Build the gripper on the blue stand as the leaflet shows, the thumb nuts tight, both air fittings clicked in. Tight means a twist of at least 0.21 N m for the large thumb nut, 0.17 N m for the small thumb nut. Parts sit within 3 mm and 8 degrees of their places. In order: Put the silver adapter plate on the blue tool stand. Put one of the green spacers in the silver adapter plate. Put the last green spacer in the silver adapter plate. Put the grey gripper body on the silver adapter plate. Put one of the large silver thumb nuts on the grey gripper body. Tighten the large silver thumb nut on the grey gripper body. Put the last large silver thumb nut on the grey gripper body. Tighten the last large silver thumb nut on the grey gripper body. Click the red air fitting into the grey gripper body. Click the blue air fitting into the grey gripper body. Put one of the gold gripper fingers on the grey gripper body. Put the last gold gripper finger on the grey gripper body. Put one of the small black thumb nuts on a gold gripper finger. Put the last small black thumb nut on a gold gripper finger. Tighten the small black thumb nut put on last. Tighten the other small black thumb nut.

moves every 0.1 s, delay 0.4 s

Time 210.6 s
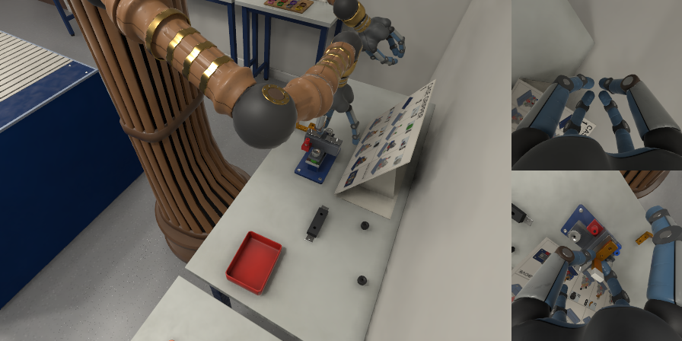C551 R554671435496600502552501585014t500484678i616500677m500517678r384500677e499584348 L631653514579561491533470590019t500519679i520500679m500481679r481500679e539588615

R498503499
R499502499t500519488m501473483
R499501500
hold
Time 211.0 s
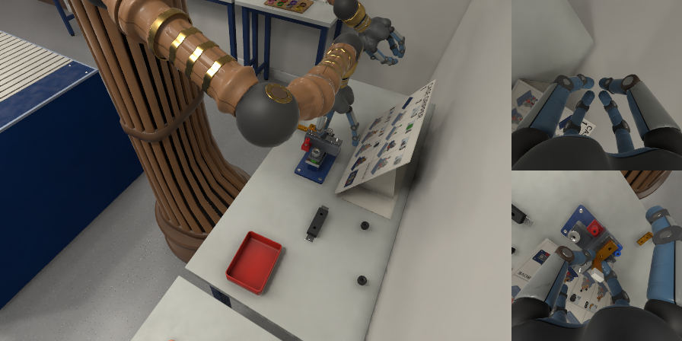C551 R554673435495600501553502585014t500484678i616500677m500517678r384500677e500584349 L631653514579561491533470590019t500519679i520500679m500481679r481500679e539588615

hold
R498502499
R498506499
R499506499
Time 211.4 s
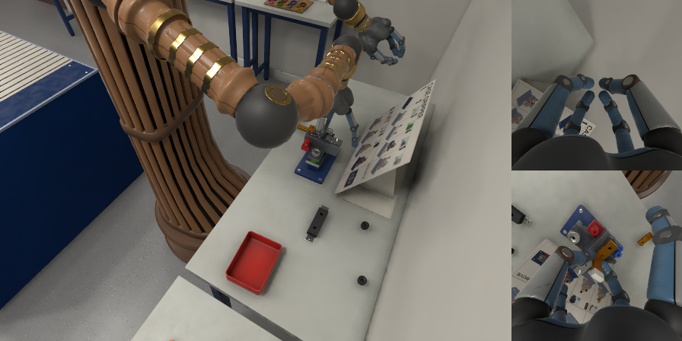C551 R554674435495600501553502585014t500484678i616500677m500517678r384500677e500585349 L631653514579561491533470590019t500519679i520500679m500481679r481500679e539588615

R499504500
R499502500
hold
hold
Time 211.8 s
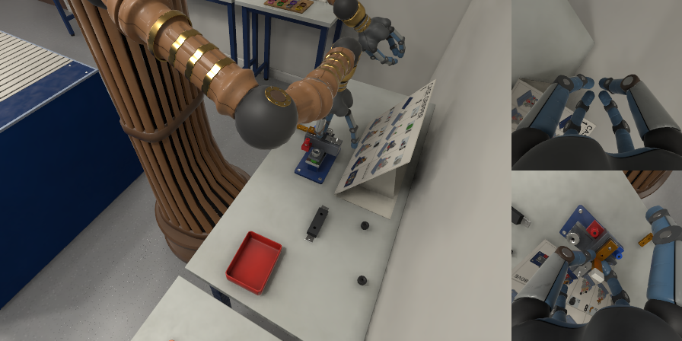C551 R554676435495600501553502585014t500484678i616500677m500517678r384500677e500586349 L631653514579561491533470590019t500519679i520500679m500481679r481500679e539588615

Rt500510494m500486492
Rt500499500m500499500
Rm500501500
Rt500499500m500502500
Rt500499499m500502499
R498500499t500498499m500502499
Rt500492500i513500494m500508500r487500494
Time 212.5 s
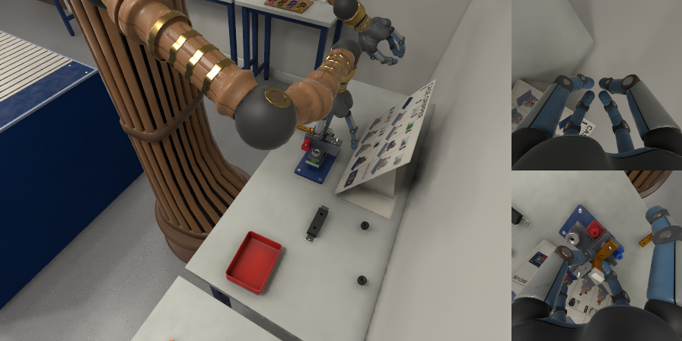C551 R554676435495600501553502585017t500482679i616500677m500518679r384500677e500586350 L631653514579561491533470590019t500519679i520500679m500481679r481500679e539588615

Ri517500491m500507501r483500491
Rt500495501i520500488r483500490
Ri516500489r484500489
Ri514500490r486500490
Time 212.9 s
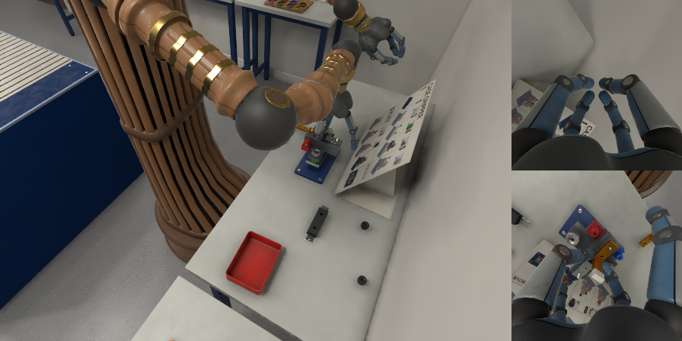C551 R554677435495600501553502585023t500479678i618500676m500521678r382500676e500587350 L631653514579561491533470590019t500519679i520500679m500481679r481500679e539588615

Ri509500493r489500492
R498494501i505500496
R497484502r498500498
R492476509r498500498e506487502
